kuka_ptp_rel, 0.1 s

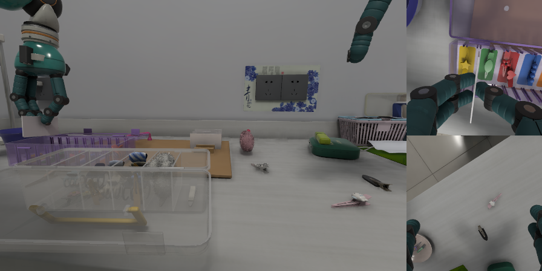R joints 137 52 -71 105 112 -98 -4, 438 -33 942, 0 0 -100, 0 100 0, 126, tips 0 -75 146, 12 74 147, -12 74 147. L joints 121 133 -92 108 -76 94 -55, 312 567 851, -10 -1 -99, 56 -83 -5, 0, tips 0 8 145, 12 -6 147, -12 -7 146. Torso joints 306. Base. Head 34 10. Camera 163 52 884, 81 56 -17, 56 -83 0

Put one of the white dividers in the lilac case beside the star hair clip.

L: PTP_REL {A1 -0.14, A2 -0.07, A3 -0.31, A4 -0.03, A5 -0.07, A6 -0.44, A7 -0.07}
